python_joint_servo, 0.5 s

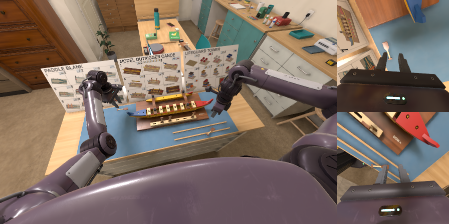R joints 75 73 -86 108 -81 -8 -99, 415 -351 127, 0 0 -100, 69 -72 0, 30. L joints 41 -5 19 60 -40 -106 95, 618 212 105, -5 -10 -99, -91 41 0, 30. Torso joints 785. Base. Camera 125 -17 683, 53 -11 -84, -20 -98 0
right.servo_j([1.308, 1.269, -1.508, 1.884, -1.410, -0.135, -1.735])
right.gripper.move(0.030)
left.servo_j([0.716, -0.085, 0.326, 1.044, -0.707, -1.848, 1.657])
left.gripper.move(0.030)
torso.move(0.785)
base.move(0.000, 0.000, 0.000)

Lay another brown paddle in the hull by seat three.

right.servo_j([1.307, 1.272, -1.508, 1.885, -1.408, -0.134, -1.738])
left.servo_j([0.843, 0.002, 0.630, 0.672, -0.497, -1.637, 1.609])
